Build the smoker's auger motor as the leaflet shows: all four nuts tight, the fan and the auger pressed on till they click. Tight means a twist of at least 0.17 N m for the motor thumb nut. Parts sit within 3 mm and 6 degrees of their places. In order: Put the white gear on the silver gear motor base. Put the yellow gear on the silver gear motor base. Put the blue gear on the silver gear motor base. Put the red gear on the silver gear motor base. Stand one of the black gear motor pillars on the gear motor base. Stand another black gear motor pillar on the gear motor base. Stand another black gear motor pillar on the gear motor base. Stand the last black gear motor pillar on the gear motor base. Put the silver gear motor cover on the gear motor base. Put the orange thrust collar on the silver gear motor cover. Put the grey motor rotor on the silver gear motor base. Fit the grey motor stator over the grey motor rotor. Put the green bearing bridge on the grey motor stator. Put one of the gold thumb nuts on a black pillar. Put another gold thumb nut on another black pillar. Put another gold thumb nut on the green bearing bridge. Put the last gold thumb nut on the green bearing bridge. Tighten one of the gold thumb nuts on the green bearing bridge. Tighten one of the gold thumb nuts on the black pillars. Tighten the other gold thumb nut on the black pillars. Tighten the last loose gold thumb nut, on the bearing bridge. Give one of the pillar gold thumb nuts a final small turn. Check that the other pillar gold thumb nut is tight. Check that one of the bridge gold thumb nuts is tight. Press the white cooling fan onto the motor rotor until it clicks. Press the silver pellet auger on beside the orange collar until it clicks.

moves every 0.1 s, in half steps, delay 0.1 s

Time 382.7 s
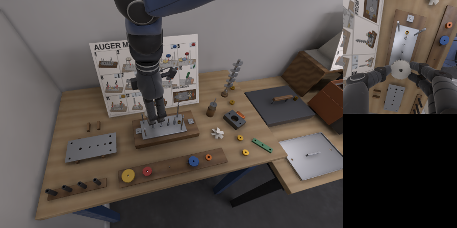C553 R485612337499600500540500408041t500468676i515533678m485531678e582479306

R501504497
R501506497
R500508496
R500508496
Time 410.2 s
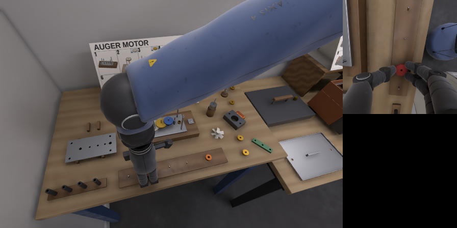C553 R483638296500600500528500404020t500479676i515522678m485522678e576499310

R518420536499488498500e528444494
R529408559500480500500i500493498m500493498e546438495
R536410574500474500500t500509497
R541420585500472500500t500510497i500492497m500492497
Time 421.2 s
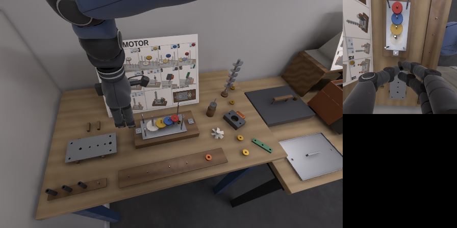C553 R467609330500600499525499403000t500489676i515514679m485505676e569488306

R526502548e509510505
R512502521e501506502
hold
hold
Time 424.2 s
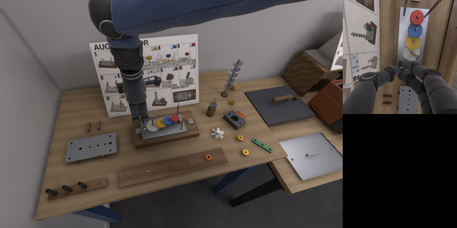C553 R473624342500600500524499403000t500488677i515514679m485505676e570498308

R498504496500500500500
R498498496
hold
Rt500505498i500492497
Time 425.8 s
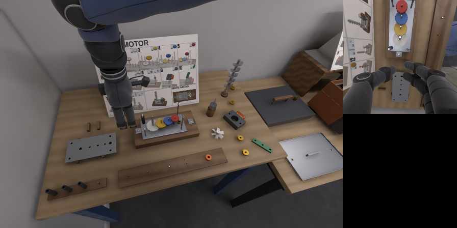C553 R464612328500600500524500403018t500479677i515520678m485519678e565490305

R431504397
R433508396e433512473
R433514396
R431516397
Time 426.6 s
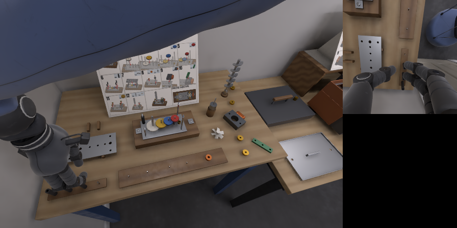C553 R434619286500600500524500403018t500479677i515519678m485519678e537497293

R489516485
hold
hold
hold
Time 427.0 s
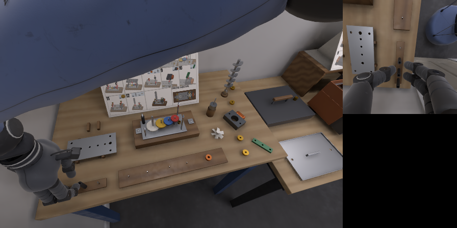C553 R431623281500600500524500403018t500479677i515519678m485519678e533500292

R501516497
R500534500e490520498
R500544500e491530500
R500538500e491532500
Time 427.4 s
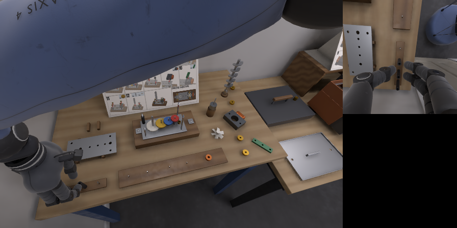C553 R431627281500600499524499403018t500479677i515519678m485519678e532502292

R501528497e493524499
R501514497
hold
hold
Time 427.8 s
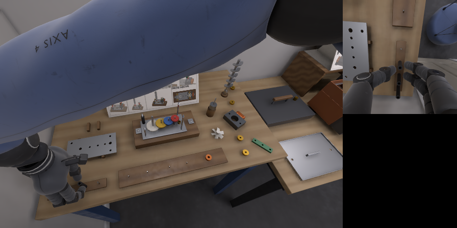C553 R431634282500600499524499403018t500479677i515519678m485519678e531506292

hold
Rt500505500i500495500m500496500
hold
Rt500505500i500495500m500496500
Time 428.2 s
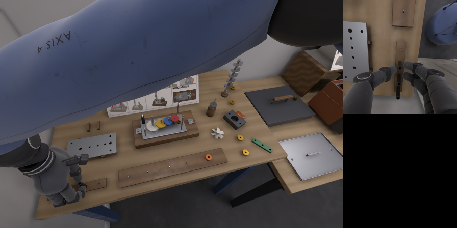C553 R431634282500600499524499403014t500481677i515518678m485518678e532506292

Rt500505500i500495500m500496500
Rt500505500i500495500m500496500
Rt500503500i500498500m500496501
Rt500500499i500500499m500496500
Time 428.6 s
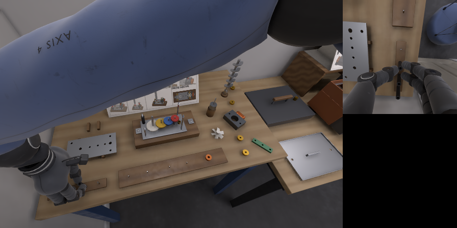C553 R431634282500600499524500403005t500486677i515514679m485513678e532506292

Rm500495500
Rt500503499i500496499m500499499
Rt500507499i500494499m500498499
Rt500509497i500492498m500497498
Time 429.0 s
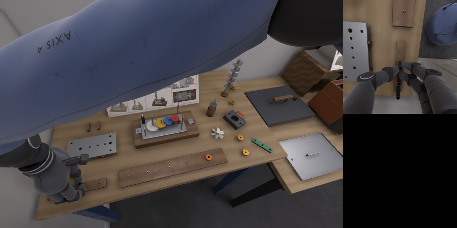C553 R431634282500600499524499403003t500486677i515514679m485509678e532506292

Rt500509497i500491497m500496498
hold
R499496498i500490496
R499484498
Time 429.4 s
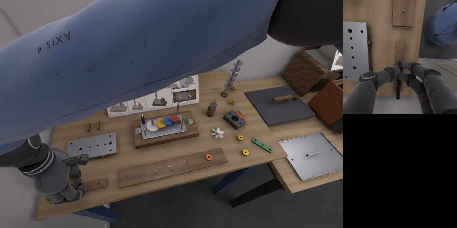C553 R431634282500600499524499403000t500489676i515514679m485506676e532506292

R498466496
R512446508
R534430531
R558426555
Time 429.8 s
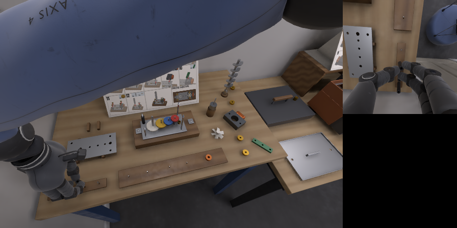C553 R433626283500600500524500403000t500489676i515514679m485506676e534502292

R575440569
R581454577e579468534
R585464580e580472532
R586468582e581476529
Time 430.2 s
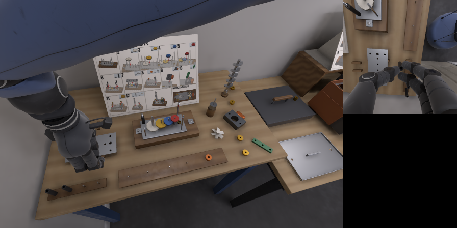C553 R449614299499600500524500403000t500489676i515514679m485506676e550493300

R586474582e580480525
R585478580
R585484580
R573494568
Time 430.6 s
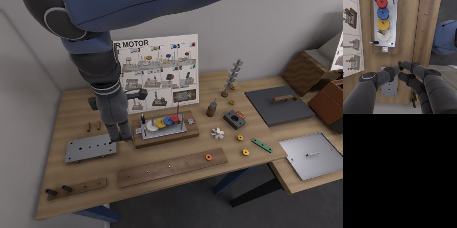C553 R468609317499600499524500403000t500489676i515514679m485506676e569487305

R550498548
R526500523
R508500507
R499498498
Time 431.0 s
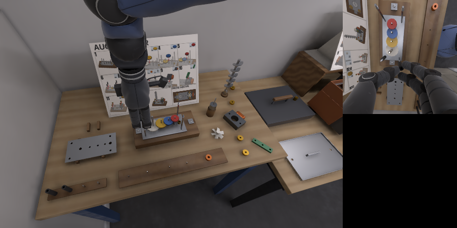C553 R478609326500600499524499403000t500489676i515514679m485506676e580487308

hold
hold
R499500498
R500502500
R500506500
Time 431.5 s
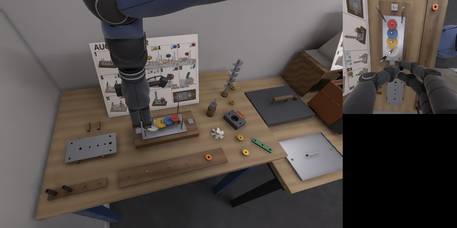C553 R478609326500600499524499403000t500489676i515514679m485506676e580487308

R499508498
R498508496
R498508496
R498510496
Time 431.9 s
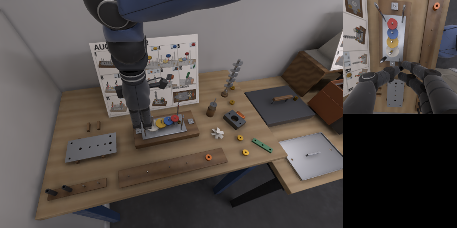C553 R478611327500600499524499403000t500489676i515514679m485506676e580489308

Rt500506497i500489495
hold
hold
R501498497
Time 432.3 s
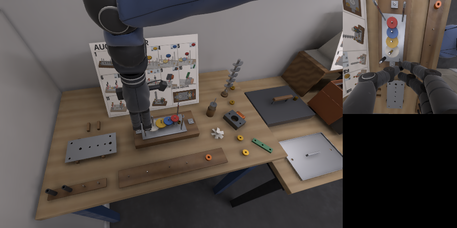C553 R478613327500600499524499403000t500489676i515514679m485506676e579490309

hold
hold
R497512499
R494528501e485518500
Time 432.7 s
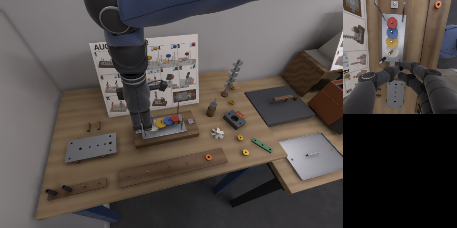C553 R478613327500600499524499403000t500489676i515514678m485506676e580490309

R496542500
R497546497
R499544498
R499536498
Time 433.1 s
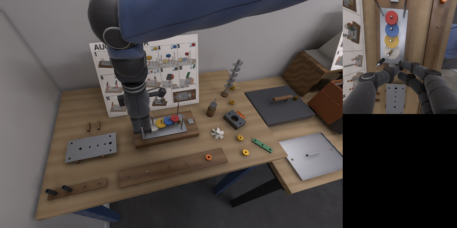C553 R477622327500600499524499403000t500488676i515514678m485506676e577494309

R499518498
hold
hold
hold
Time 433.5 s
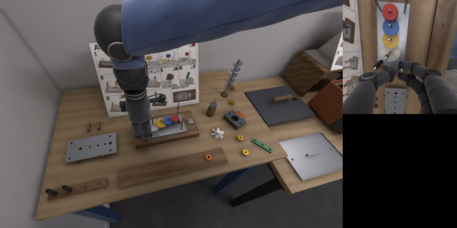C553 R477627327500600499524499403000t500488676i515514678m485506676e577498310

hold
hold
Rt500503499i500495499
Rt500499500i500499500
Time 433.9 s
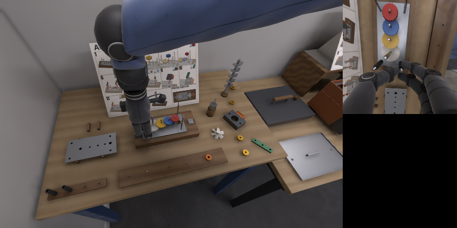C553 R477627327500600499524499403000t500488676i515514678m485506676e577498310

Rt500498500i500501500m500502500
Rt500497500i500503500m500503500
Rt500497499i500504499m500505500
Rt500493500i500507500m500509501
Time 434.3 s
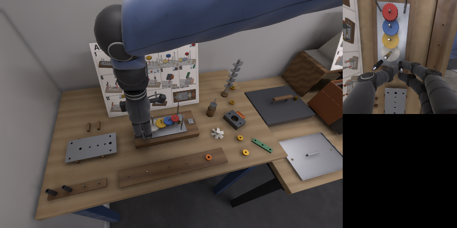C553 R477627327500600499524499403002t500486677i515515679m485507676e577498310

Ri500504500m500510502
Ri500502500m500508502
Rm500505501
Ri500499500m500503501
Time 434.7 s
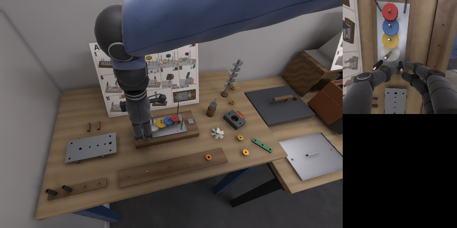C553 R477627327500600499524499403016t500480677i515520678m485516677e577498310

hold
hold
R501486497
R501468497
R488448488500510500500
